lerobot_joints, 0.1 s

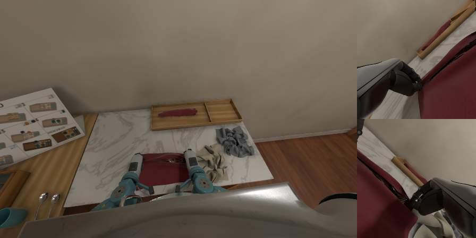R joints -8 22 -55 109 -53 -61 76, 319 -85 865, 37 0 -93, 93 -1 37, 0, tips 15 46 121, 23 54 124, 4 52 123. L joints -11 32 -47 113 -47 -52 77, 330 152 862, 37 -1 -93, -93 1 -37, 0, tips 15 -44 123, 22 -55 126, 4 -53 124. Torso joints 444. Base. Camera 104 -10 1493, 60 -8 -79, -13 -99 0
{"right_j1.pos": -7.5, "right_j2.pos": 21.9, "right_j3.pos": -55.5, "right_j4.pos": 109.4, "right_j5.pos": -52.7, "right_j6.pos": -61.1, "right_j7.pos": 76.3, "right_grip.pos": 0, "right_thumb_x.pos": 15.0, "right_thumb_y.pos": 46.2, "right_thumb_z.pos": 121.3, "right_index_x.pos": 23.2, "right_index_y.pos": 54.0, "right_index_z.pos": 124.1, "right_middle_x.pos": 4.0, "right_middle_y.pos": 52.2, "right_middle_z.pos": 122.7, "left_j1.pos": -10.8, "left_j2.pos": 31.8, "left_j3.pos": -47.3, "left_j4.pos": 113.1, "left_j5.pos": -47.0, "left_j6.pos": -52.3, "left_j7.pos": 77.0, "left_grip.pos": 0, "left_thumb_x.pos": 14.7, "left_thumb_y.pos": -44.1, "left_thumb_z.pos": 122.6, "left_index_x.pos": 21.8, "left_index_y.pos": -54.7, "left_index_z.pos": 125.5, "left_middle_x.pos": 4.3, "left_middle_y.pos": -53.1, "left_middle_z.pos": 123.8, "t1.pos": 443.8, "forward.pos": 0.0, "left.pos": 0.0, "turn_left.pos": 0.0}

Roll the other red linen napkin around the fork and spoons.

{"right_j1.pos": -7.7, "right_j2.pos": 21.8, "right_j3.pos": -55.5, "right_j4.pos": 109.1, "right_j5.pos": -53.1, "right_j6.pos": -61.0, "right_j7.pos": 76.8, "right_grip.pos": 0, "right_thumb_x.pos": 19.6, "right_thumb_y.pos": 70.6, "right_thumb_z.pos": 107.7, "right_index_x.pos": 19.7, "right_index_y.pos": 36.5, "right_index_z.pos": 115.4, "right_middle_x.pos": 4.6, "right_middle_y.pos": 45.6, "right_middle_z.pos": 119.5, "left_j1.pos": -11.1, "left_j2.pos": 31.5, "left_j3.pos": -47.4, "left_j4.pos": 112.4, "left_j5.pos": -48.3, "left_j6.pos": -52.0, "left_j7.pos": 77.8, "left_grip.pos": 0, "left_thumb_x.pos": 19.0, "left_thumb_y.pos": -71.4, "left_thumb_z.pos": 108.1, "left_index_x.pos": 19.2, "left_index_y.pos": -31.9, "left_index_z.pos": 114.3, "left_middle_x.pos": 5.1, "left_middle_y.pos": -45.6, "left_middle_z.pos": 119.5, "t1.pos": 443.8, "forward.pos": 0.0, "left.pos": 0.2, "turn_left.pos": 0.0}
